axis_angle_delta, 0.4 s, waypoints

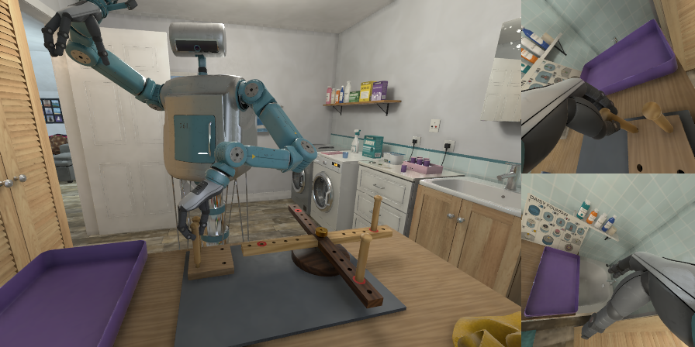R 469 -57 570, 0 0 -100, 100 0 0, 96, tips 15 -12 123, 21 106 124, 4 106 125. L 463 243 133, 0 0 -100, -90 44 0, 10, tips 15 -35 124, 24 -59 125, 6 -59 125. Base. Camera 914 590 431, -91 -34 -25, -35 94 0

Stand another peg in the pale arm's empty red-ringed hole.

right position: 0.0 0.0 0.0
left position: -3.1 5.1 4.8; rotation: -0.15 0.99 0.03 0.1; gripper: 0.0; thumb: 0.1 -1.1 -0.4; index: -0.1 0.6 -0.2; middle: 0.0 0.5 -0.3
base: 0.0 0.0 0.0
